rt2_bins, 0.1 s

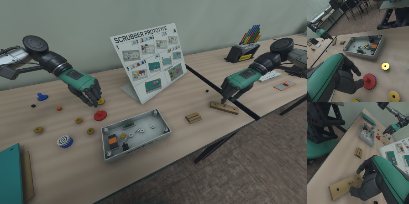R 558 -328 55, -3 6 -100, -30 95 7, 24, tips 15 20 125, 15 74 125, 6 43 74, -9 40 66, -21 40 59. L 518 241 74, -8 -7 -99, 26 96 -9, 1, tips 15 -35 124, 16 -59 125, 6 -43 74, -10 -40 66, -21 -39 59. Base. Head 0 26. Camera 243 0 372, 69 0 -72, 0 -100 0

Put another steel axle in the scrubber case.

0 128 128 127 128 127 128 192 128 128 128 128 128 128 128 128 128 128 128 128 128 128 128 128 128 128 128 128 128 252 128 128 128 128 128 128 128 128 128 128 128 128 128 128 128 128 128 128 128 128
